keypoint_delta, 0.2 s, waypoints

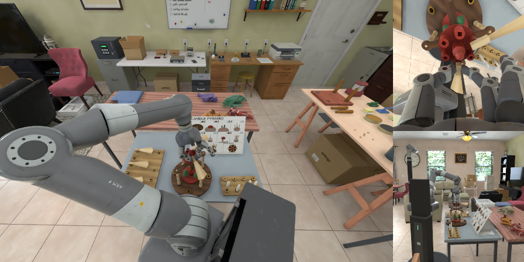R -17 585 411, 17 97 -18, 91 -8 41, 5, tips 0 -16 175, 30 100 175, 0 13 177, -30 94 176. Base. Head -61 44. Camera 863, 0 70 72, 100 0 0

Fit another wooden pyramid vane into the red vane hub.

R500505502505500500495501496t500524488i500500500m500465480r500500500 B500500500
